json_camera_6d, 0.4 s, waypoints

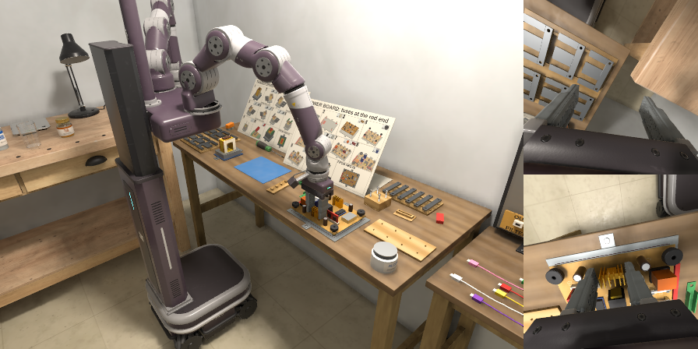R 177 118 1110, 5 88 46, -60 -35 72, 43. L -413 -335 1786, 5 89 46, -81 -23 53, 94. Base. Camera 678, -5 -88 -47
{"right": {"position": [0.177, 0.118, 1.110], "rotation": [-0.801, 0.314, -0.510, -0.597, -0.346, 0.724], "gripper": 0.043}, "left": {"position": [-0.413, -0.335, 1.786], "rotation": [-0.580, 0.398, -0.711, -0.813, -0.231, 0.534], "gripper": 0.094}, "base": [0.000, 0.000, 0.000]}

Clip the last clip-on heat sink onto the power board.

{"right": {"position": [0.174, 0.074, 1.086], "rotation": [-0.801, 0.314, -0.510, -0.597, -0.349, 0.722], "gripper": 0.070}, "left": {"position": [-0.413, -0.335, 1.786], "rotation": [-0.579, 0.399, -0.711, -0.814, -0.229, 0.534], "gripper": 0.094}, "base": [0.000, 0.001, 0.000]}
